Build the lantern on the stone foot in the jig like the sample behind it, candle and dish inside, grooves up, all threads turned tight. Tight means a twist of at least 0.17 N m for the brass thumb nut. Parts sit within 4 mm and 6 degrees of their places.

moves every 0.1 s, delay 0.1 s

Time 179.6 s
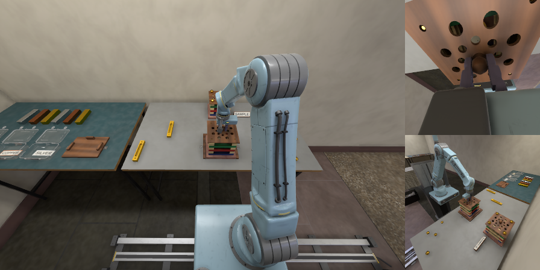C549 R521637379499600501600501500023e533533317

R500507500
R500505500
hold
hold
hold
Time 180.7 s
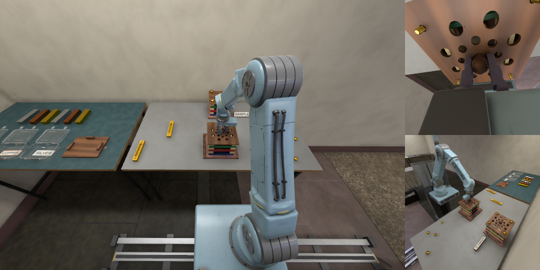C549 R521639379499600501600501501032e532534318

hold
R499500500
R498498500
R498494500
R499488500
R501475499
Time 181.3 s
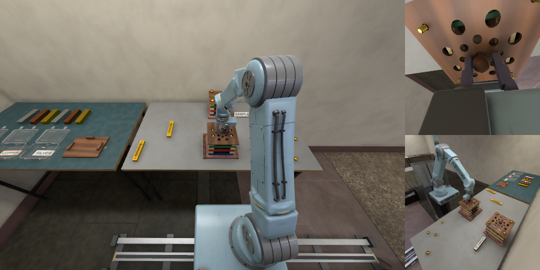C549 R520637379499600501600501501033e532533317

R504465499500499500500
R512470495500497500500
R522484492500494500500
R534503488499491500500
R543517484500488500500
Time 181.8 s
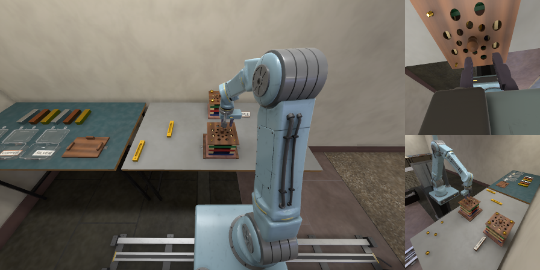C549 R530626375499600501600501509033e538528309

R548525482500487500500
R547526481500487500500
R548527481500487500500
R549527482500487499500
R549526482500487499500
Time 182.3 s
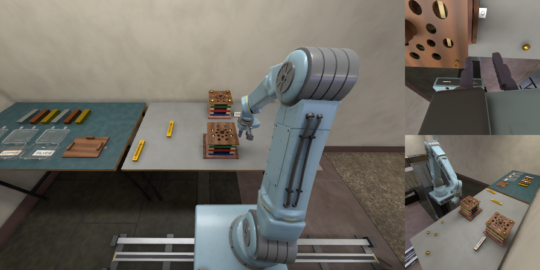C549 R556640365499600501594500534033e551529311

R547526482500487500500
R547526482500488500500
R548526482500488500500
R547526482500487500500
R545525482500488499500
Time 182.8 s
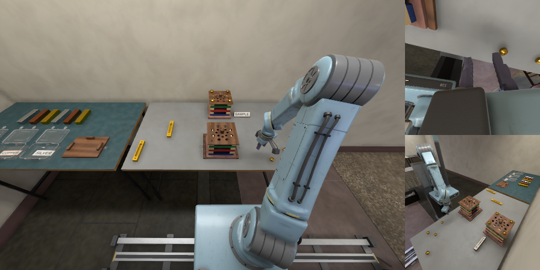C549 R582654356499600500583501555033e570535313

R539522485500491499500
R530517489500494500500
R518510494500497500500
R508504497
R502501499
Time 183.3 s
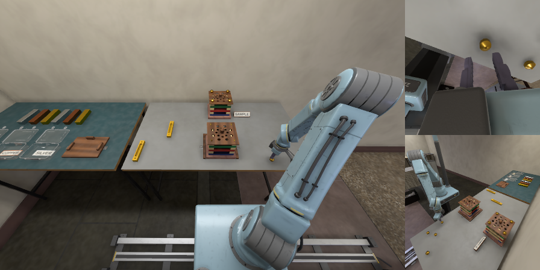C549 R595662351500600500577500564033e581540314

R501500500
hold
hold
R501503501
R502508502
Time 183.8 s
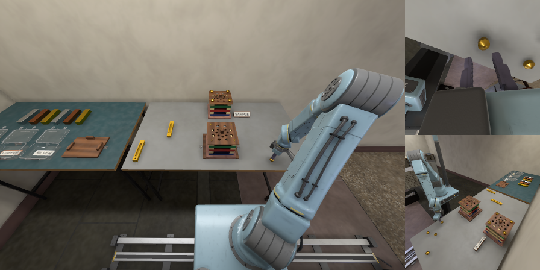C549 R596663351500600500577500564033e582540314

R503515503
R503520504
R503520503
R502518502
R501513500
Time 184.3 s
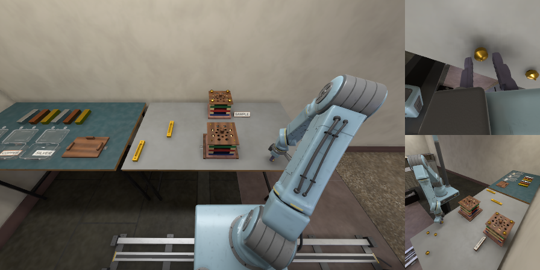C549 R598673352500600500577500564033e585547321

R500508500500500500482
R500503501
R501501502
R501500501
hold
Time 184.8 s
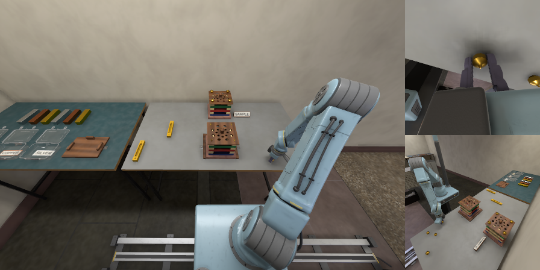C549 R598674353500600500577500564024e586549322

hold
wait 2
R500495500
R500487500
R500472500500499500500
R498460500500497500500
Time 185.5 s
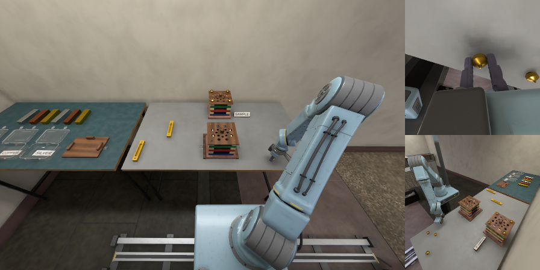C549 R598666353500600500577500564024e584545318

R490456501500488500500
R481461503500477500500
R471471504500465500500
R463477505500456500500
R460482506500452501500
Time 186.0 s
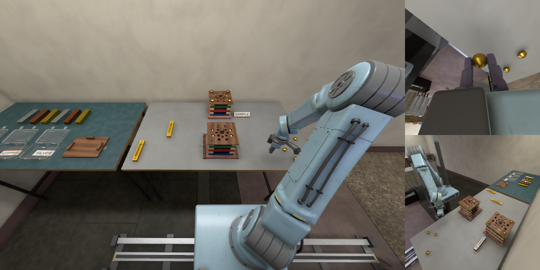C549 R584648355501600500527500596024e576533307

R460483506500452501500
R460483506500451501500
R460483506500451501500
R460483506500451501500
R459483506500450500500
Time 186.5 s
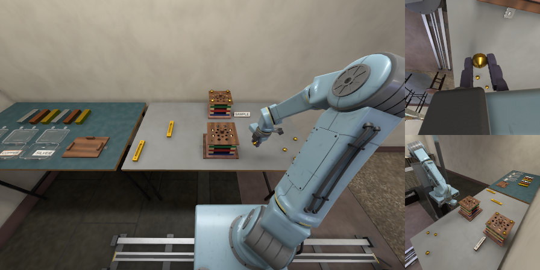C549 R564640357500600500447500585024e572529303

R459484506501451500500
R460485506500454501500
R466489505500462501500
R472494504500471501500
R482497503500484500500
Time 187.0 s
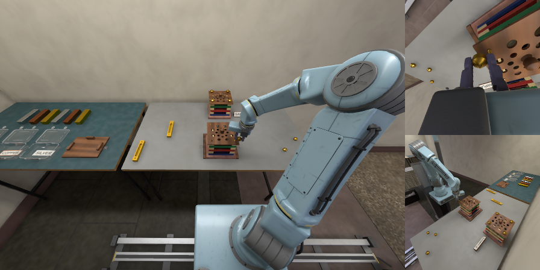C549 R544633360500600500403500524024e570529304

R491499502500494500500
hold
hold
hold
R501501503
R501502506
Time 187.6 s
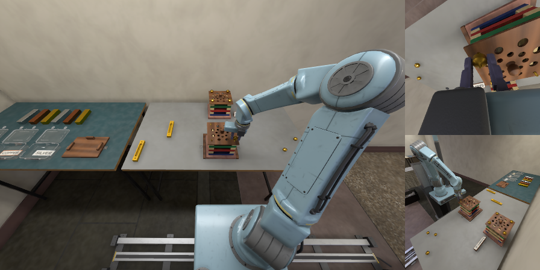C549 R542633361500600500402500518024e569529305

R501504506
R501505503
R501505502
R500505501
R500505500
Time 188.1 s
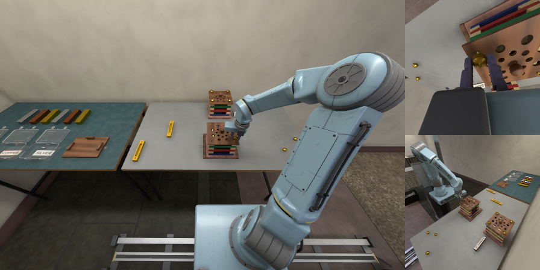C549 R542636363500600500402500518024e570531308

R500504499
R500503500
hold
hold
R500503500
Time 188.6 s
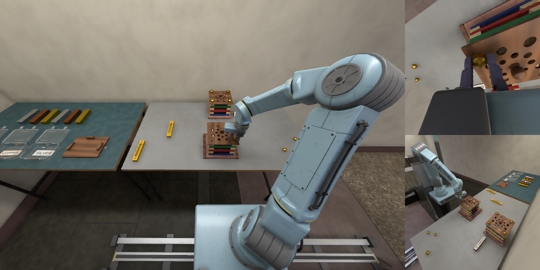C549 R542637363500600500402500518024e570532309

R500505499500502500500
R500504498500514500500
R499502497500529500500
R498502496499543500500
R497501496499551500500
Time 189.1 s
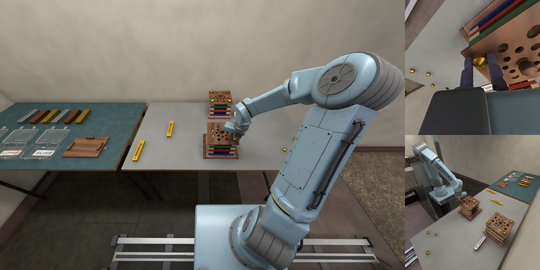C549 R542638362500600500416500554024e566530309

R496501496499556499500
R495501497500556499500
R494501498500557499500
R494501499499558500500
R494501501499558500500
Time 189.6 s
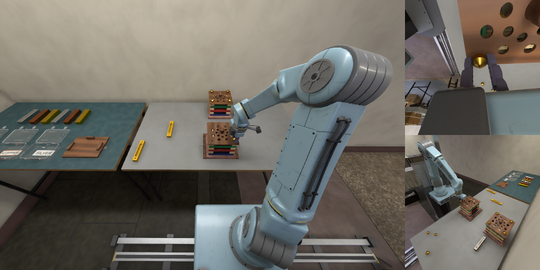C549 R539638360499600500516500599024e556527307

R494501502499558499500
R495501503499558499500
R496501504500558499500
R497501505500559500500
R498500505499558500500
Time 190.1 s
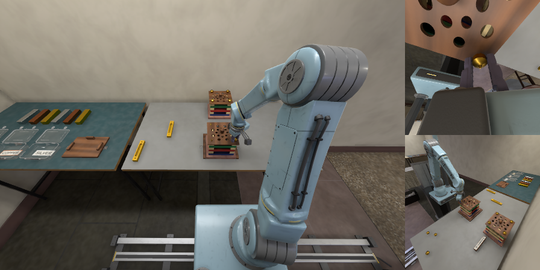C549 R537638362500600501591500541024e545527308

R499500506499558500500
R501500506500558499500
R502500505500558499500
R503500505499558500500
R504500504499558500500
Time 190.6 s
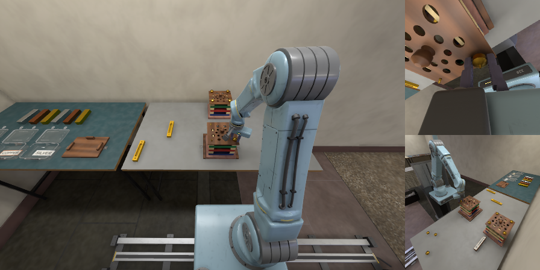C549 R537638365500600500579500439024e537528309

R505500503500558499500
R506500502500558499500
R506501501499558499500
R506501499499557500500
R506501498500558500500
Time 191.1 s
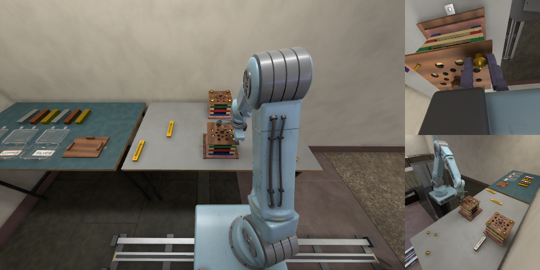C549 R540638366500600500483500402024e528529310

R505500497499559499500
R505500496499559499500
R503500495500558499500
R502501494500558500500
R501501494500558500500
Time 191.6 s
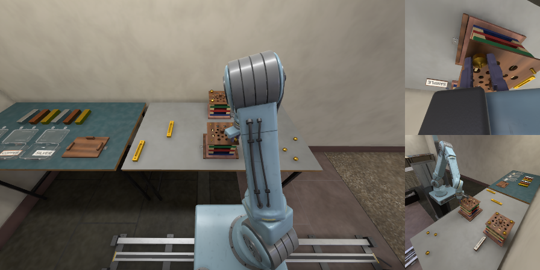C549 R542638364500600500404500471024e518532310

R500501494500557499500
R499501495500550499500
R499501496500540499513
R500501497500524500500
R501500498500509500500
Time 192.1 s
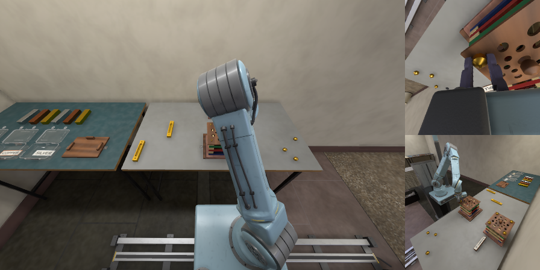C549 R542638362499600500413499549032e507535309

hold
hold
hold
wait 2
R503500501500485500500
R505499503500469500500
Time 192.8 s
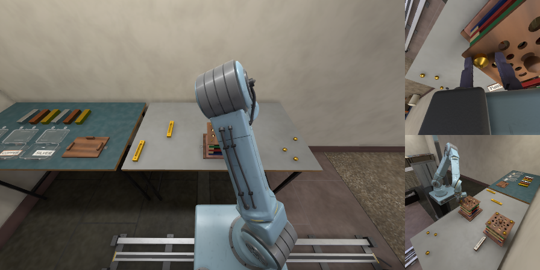C549 R542638361500600500412500548037e508535309

R504499505500456500500
R501500507500447500500
R499500508500443501500
R497500509500442501500
R495500508500442500500
